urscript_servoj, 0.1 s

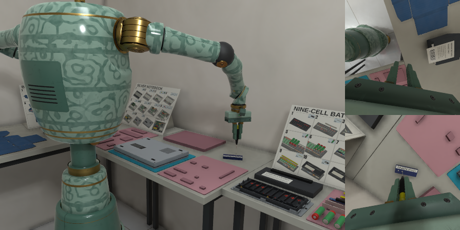R joints 77 56 -115 60 118 -63 -19, 456 -510 109, -1 -2 -100, -62 78 -1, 12. L joints 42 90 -71 131 90 -79 18, 264 386 199, 1 0 -100, 76 64 1, 22. Torso joints 467. Base. Camera -843 -793 506, 88 42 -22, 43 -90 1
servoj([1.3493, 0.9771, -2.0115, 1.0516, 2.0624, -1.0952, -0.3262]) # right
rq_move(227) # right
servoj([0.7331, 1.5640, -1.2430, 2.2817, 1.5675, -1.3730, 0.3186]) # left
rq_move(204) # left
set_torso([0.467])
set_base([0.000, 0.000, 0.0000])

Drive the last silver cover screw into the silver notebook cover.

servoj([1.3361, 0.9627, -2.0050, 1.0250, 2.0715, -1.0931, -0.3407]) # right
rq_move(254) # right
set_base([0.000, 0.000, 0.0001])
